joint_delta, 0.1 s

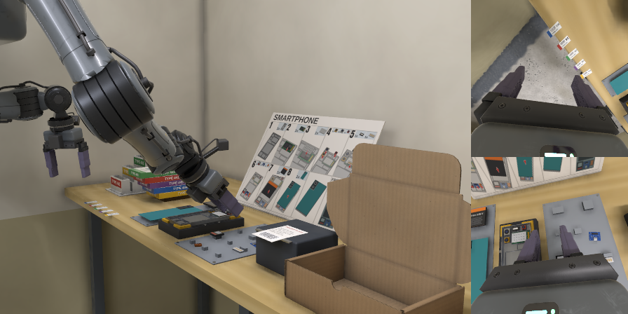R joints 12 41 -58 101 16 -51 -125, 498 -209 886, 71 -2 -71, -2 -100 0, 41. L joints -32 1 1 131 -12 -92 -132, 273 244 928, 12 3 -99, 59 -81 5, 94. Torso joints 571. Base. Camera -178 -1126 1180, 60 79 -15, 80 -60 0

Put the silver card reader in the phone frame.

R460571516536490535532500 L500503499500500500503500 B500500500
